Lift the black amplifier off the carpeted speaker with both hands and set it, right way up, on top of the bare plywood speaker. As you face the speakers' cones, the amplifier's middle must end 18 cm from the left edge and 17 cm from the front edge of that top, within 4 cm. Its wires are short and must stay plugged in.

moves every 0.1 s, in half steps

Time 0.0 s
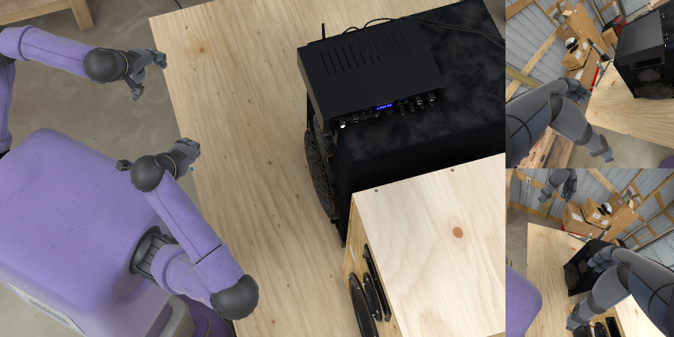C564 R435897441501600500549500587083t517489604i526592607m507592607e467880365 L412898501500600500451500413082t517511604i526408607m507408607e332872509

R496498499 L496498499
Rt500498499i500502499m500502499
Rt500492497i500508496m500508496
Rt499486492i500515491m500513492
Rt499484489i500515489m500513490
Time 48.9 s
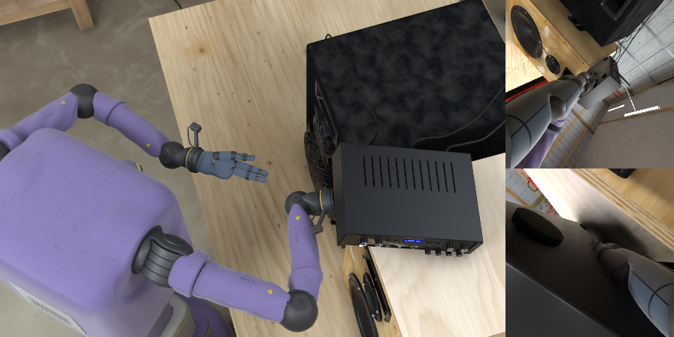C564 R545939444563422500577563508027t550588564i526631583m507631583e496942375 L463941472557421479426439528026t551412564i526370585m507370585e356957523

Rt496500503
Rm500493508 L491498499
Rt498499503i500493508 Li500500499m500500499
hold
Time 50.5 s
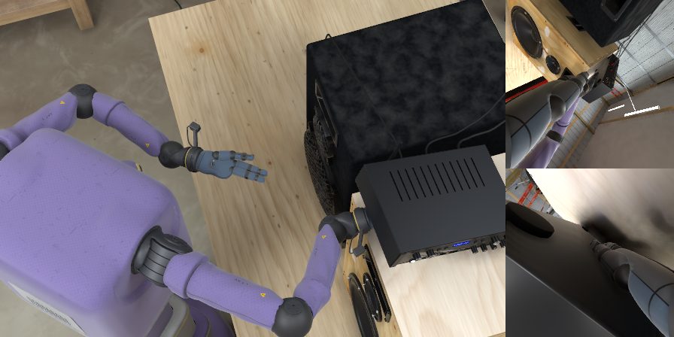C564 R566939436562423514573564524027t551588564i526630584m507630584e492928366 L463941472557421479426439528027t551412564i526369584m507369584e356957523

R521474468499492490500i500491510m500490510
R510476478t500499502m500490511
hold
Ri500490511
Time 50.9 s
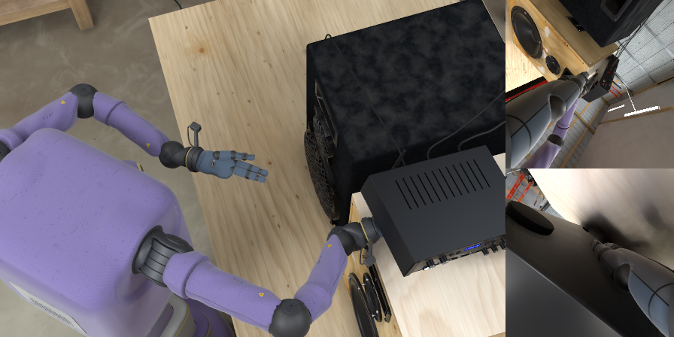C564 R569939433561423518572564528027t551588564i526631584m507631584e491924365 L463941472557421479426439528027t551412564i526369584m507369584e355957523

Rm500489511
Rt501498502m500490511
Rt501498501
Rt501499501
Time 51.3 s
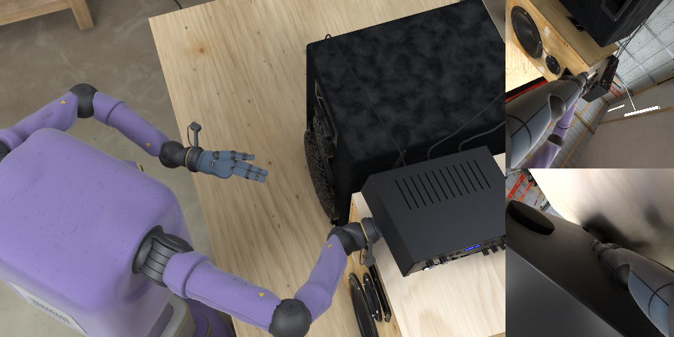C564 R569939433561423518572564527027t550588564i526631584m507631584e491924365 L463941472557421479426439528027t551412564i526369584m507369584e355957523

Rt501499501i500491510m500490510
R499474494t500499502
R499474494501502491500t501499502
Ri500490510m500489511
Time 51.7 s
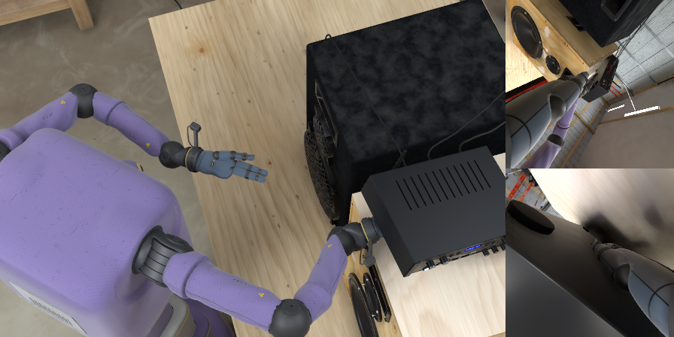C564 R569939433561423518572564527027t551588564i526631583m507631583e491924365 L463941472557421479426439528027t551412564i526369584m507369584e355957523

R498476492i500489511
R503476481501496491500t501499501i500488511m500488512
R508476469499492490500
R513472458499490490500i500488511m500488512
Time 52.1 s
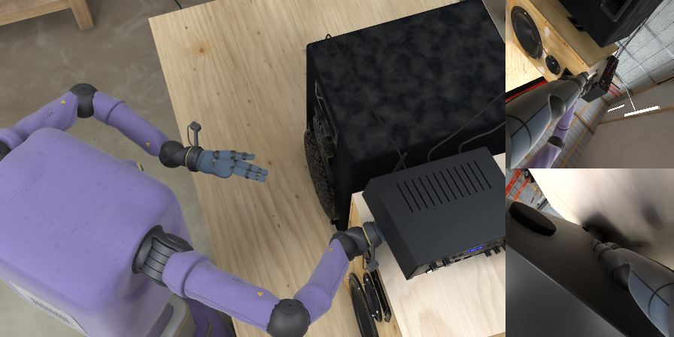C564 R570939431560423520571564530026t551588563i526630584m507630584e490921363 L463941473557421479426439528027t551412564i526369584m507369584e355957523

R513472454501488491500i500488512
R515472452501486491500m500487513
R513472454499488490500i500487512
R513472458500490488500t502498501
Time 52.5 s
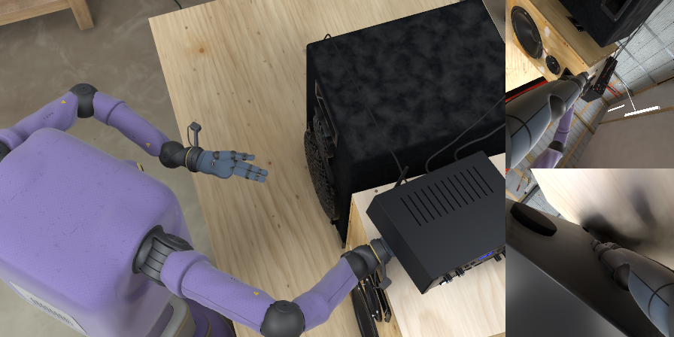C564 R574939423558423527567564538026t550588563i526630584m507630584e487915361 L463941472557421479426439528027t551412564i526369584m507369584e355957523

R508474462499492490500i500487513
R495478468497494493500
R481482471493496496500i500487513m500486514
R471486474492496497500t504498501
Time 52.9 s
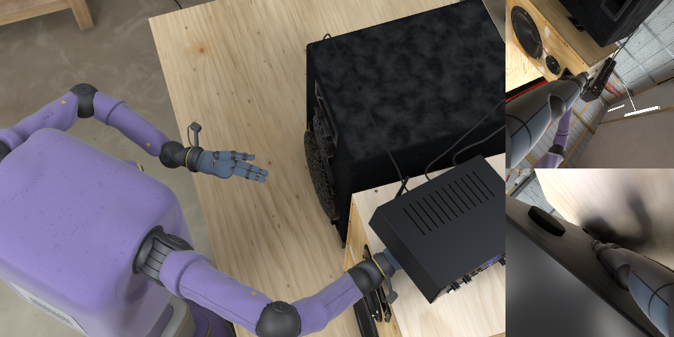C564 R573939417557425534563566541024t550588564i526628587m507628587e485911359 L463941472557421479426439528027t551412564i526369584m507369584e355957523

R468490476492496497500m500489511
R466492475494496498500t504498500
R464494474497496498500i500494506m500493506
R462496475498496496500i500496504m500495504
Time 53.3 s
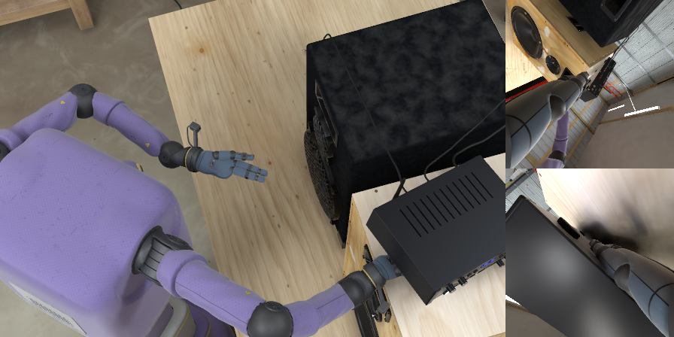C564 R567941413556427539561568541021t553587564i526623592m507623592e481906357 L463941472557421479426439528027t551412564i526369584m507369584e355957523

R460498474t501500500i500497502m500497503
R458498473499498497500t500501500i500498501m500498502
R460498474498498499500i500500499m500499500
R464498479t498500501i500501499m500500499
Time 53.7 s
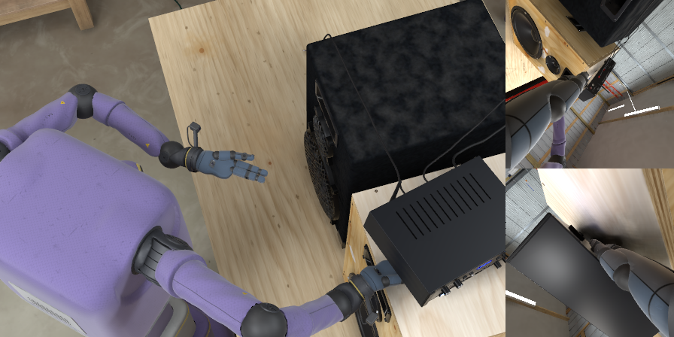C564 R559942407554425539561567542019t553588563i526622592m507622592e478903356 L463941472557421479426439528027t551412564i526369584m507369584e355957523

R472494484498498499500t499499501m500505495
R482492491i500503497m500507494
Rt500498502i500505495m500506494
Rt501498503i500504495
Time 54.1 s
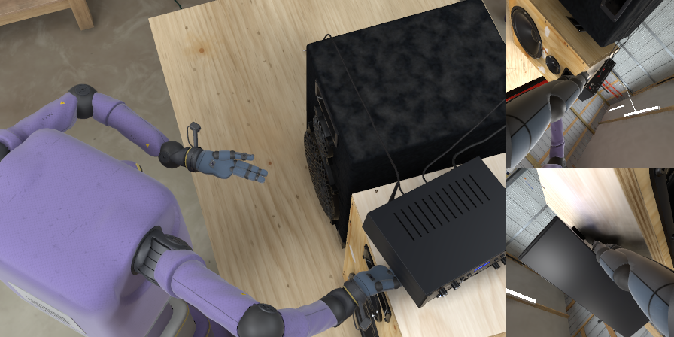C564 R556943405553425539561566544022t548589563i526627588m507627588e477902355 L463941472557421479426439528027t551412564i526369584m507369584e355957523

R497490498
R495492497m500502498
R486494493t501498502i500501499
R474496488494500501500t502498501
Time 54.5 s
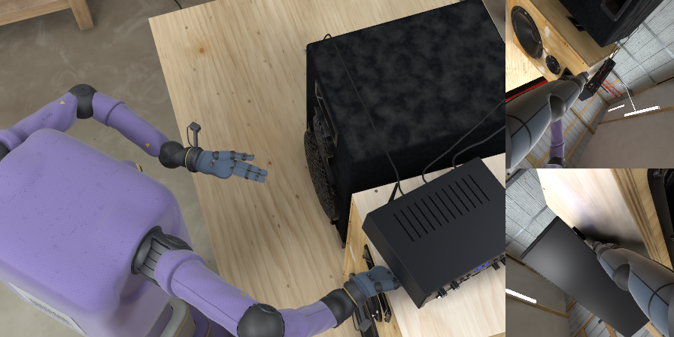C564 R555943405553425539561566544025t546589564i526630585m507630585e477902355 L463941472557421479426439528027t551412564i526369584m507369584e355957523

R466498483
R462498478497500501500t504498501
R461496479t505498501i500500499m500500499
R463494480t506497501i500499500
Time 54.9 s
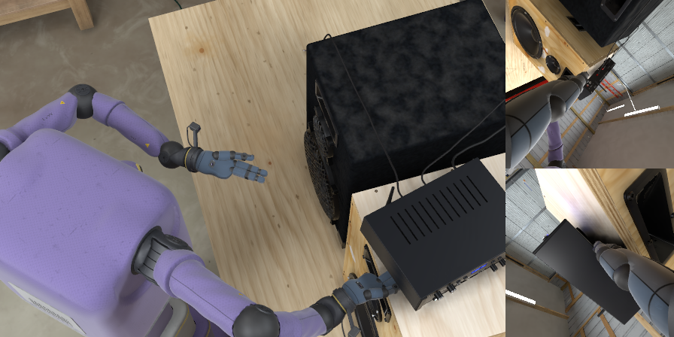C564 R549945401554426539560567543025t546590562i526630585m507630585e475899354 L463941472557421479426439528027t551412564i526369584m507369584e355957523

R464494481498502496500i500500499 L496496499
R466494483t507496503i500499500
R469492485501500496500t501499503m500498503
R470494483t500501500i500497504
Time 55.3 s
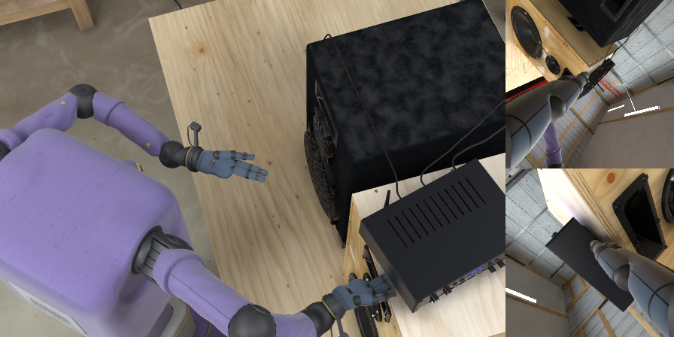C564 R543945397553425539561566543031t552587564i526633580m507633580e473898353 L463941472557421479426439528027t551412564i526369584m507369584e355957523

R474494485499500497500t498502499
R477494487t500501499i500496505m500496505
R480496490i500494507m500494507
R482496491i500494508m500494508
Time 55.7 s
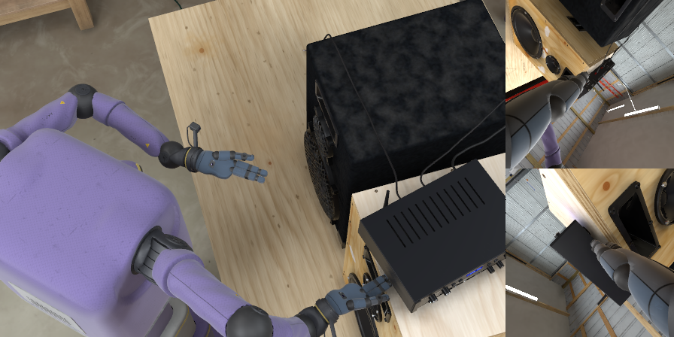C564 R539946395553424539562565543029t551588563i526633580m507633580e472897353 L463941472557421479426439528027t551412564i526369584m507369584e355957523

R484496492i500495507m500495507
R480496490i500494508m500494508
R479494489i500492509m500492509
R480494490
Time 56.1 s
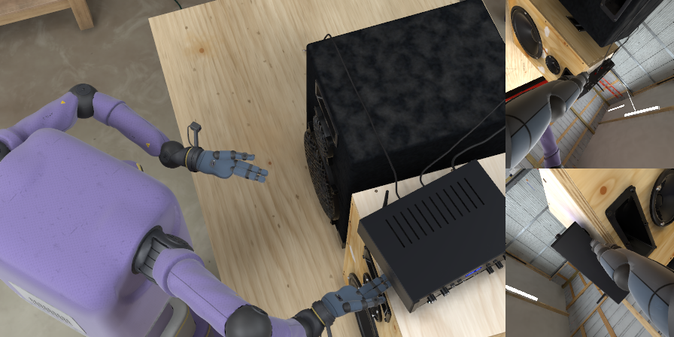C564 R537946394553424539562565543028t551588563i526632582m507632582e471896352 L463941472557421479426439528027t551412564i526369584m507369584e355957523

hold
R494492498i500493508
Ri500500501m500501499
Ri500503496m500504496
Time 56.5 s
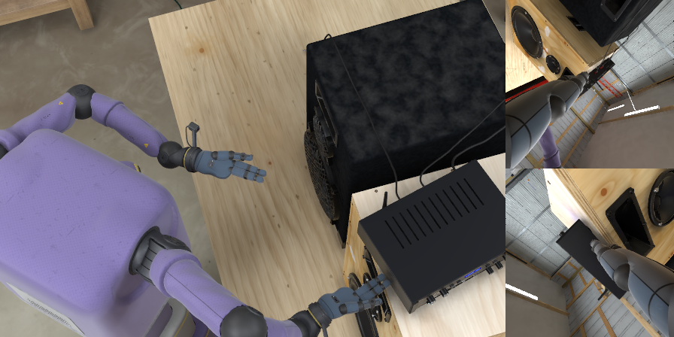C564 R535945393552424539562565543022t551588563i526626589m507626589e471896352 L462941472557421479426439528027t551412564i526369584m507369584e356957523

Ri500503497
hold
R486500493500498500500i500501498
R467498481502496501500i500502498
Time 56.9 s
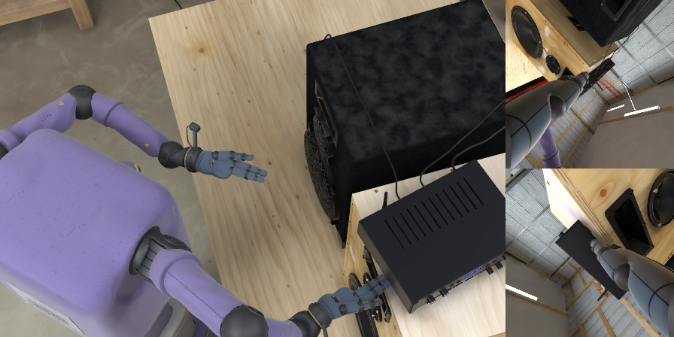C564 R535945392552424539562565543025t551588563i526629586m507629586e471896352 L463941472557421479426439528027t551412564i526369584m507369584e356958522

R450494470502494501500
R440488463500492500500
R440484461499492502500
R441482462501490503500
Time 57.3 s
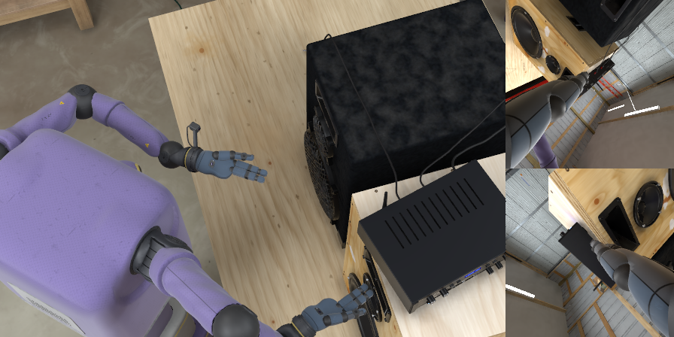C564 R524944385551425542559566546026t551588563i526630585m507630585e466891352 L462941472557421479426439528027t551412564i526369584m507369584e356957523

R446484465499490502500
R456488469499492502500
R470490480499496502500
hold
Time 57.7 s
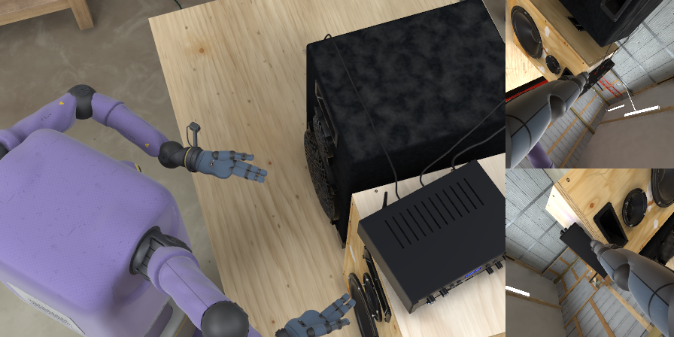C564 R516941379550426545555568549026t551588563i526630585m507630585e462886352 L463941472557421479426439528027t551412564i526369584m507369584e356957522

R494496498
hold
hold
hold
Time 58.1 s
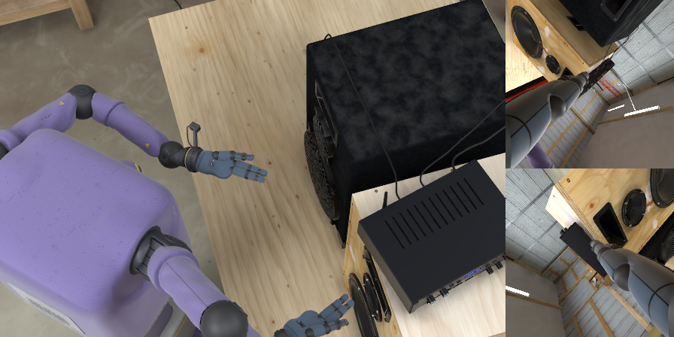C564 R515941379550426545555568549026t551588563i526630585m507630585e462886352 L463941472557421479426439528027t551412564i526369584m507369584e356957522

hold
R496498499
hold
hold
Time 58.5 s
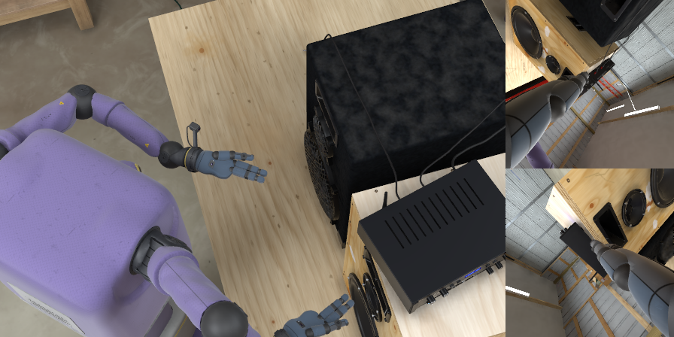C564 R515941379550426545555567549026t551588563i526630585m507630585e462886352 L462941472557421479426439528027t551412564i526369584m507369584e356957522

done
